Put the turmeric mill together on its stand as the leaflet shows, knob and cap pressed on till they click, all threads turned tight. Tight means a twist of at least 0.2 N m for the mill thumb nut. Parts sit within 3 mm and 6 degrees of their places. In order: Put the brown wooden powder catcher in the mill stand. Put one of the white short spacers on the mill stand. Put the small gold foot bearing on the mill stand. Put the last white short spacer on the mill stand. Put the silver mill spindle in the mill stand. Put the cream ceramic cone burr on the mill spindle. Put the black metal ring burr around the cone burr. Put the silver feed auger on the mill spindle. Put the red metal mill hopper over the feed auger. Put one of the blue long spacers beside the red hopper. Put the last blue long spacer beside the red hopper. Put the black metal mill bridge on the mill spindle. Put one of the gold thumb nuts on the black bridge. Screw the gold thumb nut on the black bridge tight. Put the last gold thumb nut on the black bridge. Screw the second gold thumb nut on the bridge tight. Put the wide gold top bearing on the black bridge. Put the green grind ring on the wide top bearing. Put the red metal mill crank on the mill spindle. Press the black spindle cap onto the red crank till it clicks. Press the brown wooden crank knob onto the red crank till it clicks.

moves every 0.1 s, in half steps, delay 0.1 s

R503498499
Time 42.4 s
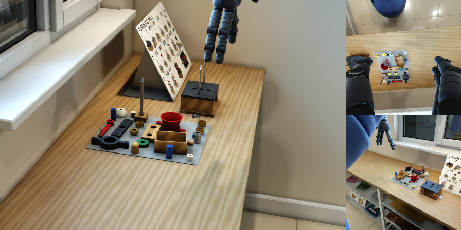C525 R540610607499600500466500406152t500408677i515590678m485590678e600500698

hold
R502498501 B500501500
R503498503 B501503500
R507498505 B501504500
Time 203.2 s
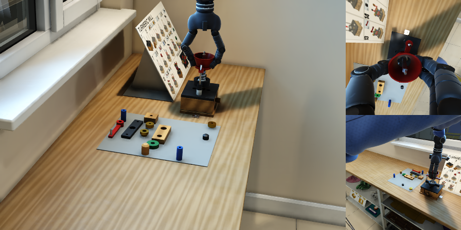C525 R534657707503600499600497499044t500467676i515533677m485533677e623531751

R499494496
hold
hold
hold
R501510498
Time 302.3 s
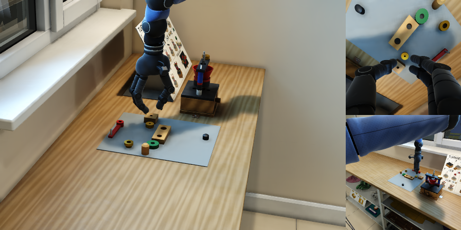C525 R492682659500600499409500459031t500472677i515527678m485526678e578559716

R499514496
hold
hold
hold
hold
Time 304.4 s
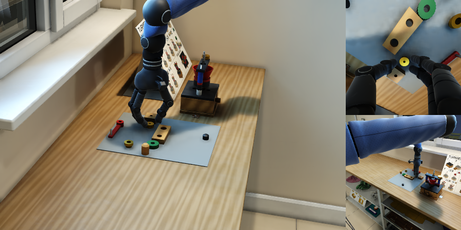C525 R491692659500600500409500459031t500472677i515527678m485526678e576565714

R501508496
hold
R503498499t500505500i500496500m500496500
Rt500512500i500488500m500489500
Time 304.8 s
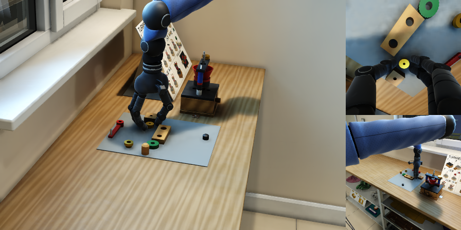C525 R491694659500600500409500459031t500472677i515526678m485526678e576566714

Rm500489500
Rt500505498i500497499m500497499
Rt500508496i500495498m500495498
Rt500512494i500493496m500493496
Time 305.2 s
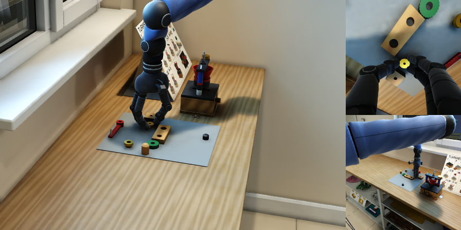C525 R492694659500600500409500459018t500479677i515520678m485519678e576566714

Ri500492497m500492497
Ri500491497m500492497
hold
Rt500510497
hold
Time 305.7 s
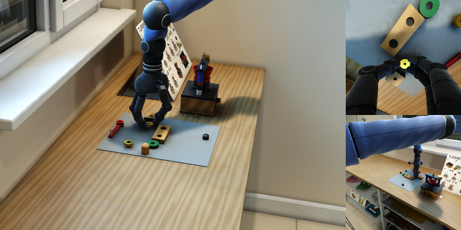C525 R492694659500600500409500459015t500481676i515519678m485519677e576566714

R501494498
R501484498
R501472498
R504458501500494500500
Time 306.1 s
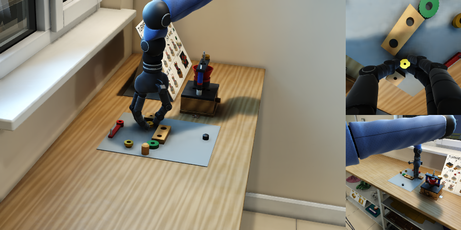C525 R491692659500600500409500459015t500481676i515519678m485519677e576565714

R509452505500484500500e508466507
R514456509500474500500
R515464512500468500500
R517470512500464500500
